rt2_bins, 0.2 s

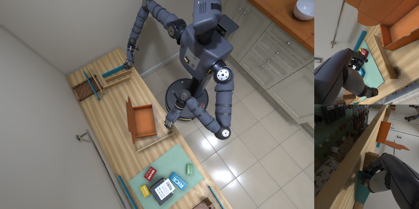R 456 -445 826, 87 -2 -49, 2 100 0, 2, tips 18 39 124, 23 57 126, 4 55 125, -12 54 121, -27 52 109. L 446 247 996, 8 42 -90, -100 4 -7, 75, tips 15 -2 125, 21 -91 125, 4 -92 125, -13 -92 122, -27 -92 108. Base. Camera 610 376 1995, -14 -28 -95, -82 58 -5

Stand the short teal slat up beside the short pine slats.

0 139 128 127 128 128 128 255 128 128 128 128 128 128 128 128 128 128 128 128 128 128 128 128 128 128 128 128 128 55 128 128 128 128 128 128 128 128 128 128 128 128 128 128 128 128 128 128
